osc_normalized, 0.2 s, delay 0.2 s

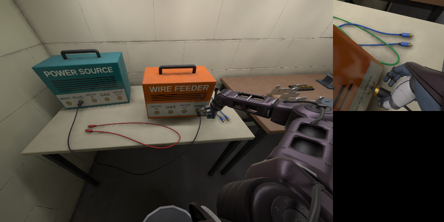R 464 -472 882, 67 38 -64, -30 -65 -70, 32, tips 10 17 106, 22 62 104, 5 62 105, -8 34 55, -18 33 50. Base. Head -28 43. Camera 124 -42 1360, 65 -34 -68, -46 -89 0

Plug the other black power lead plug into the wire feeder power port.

[0.000, 0.005, -0.022, 0.000, 0.000, 0.000, 0.19, 0.000, 0.000, 0.000, -0.007, -0.001, 0.007, 0.000, 0.000, 0.000, 0.000, 0.000, 0.000, 0.000, 0.000, 0.000, 0.000, 0.000, 0.000, 0.000, 0.000]
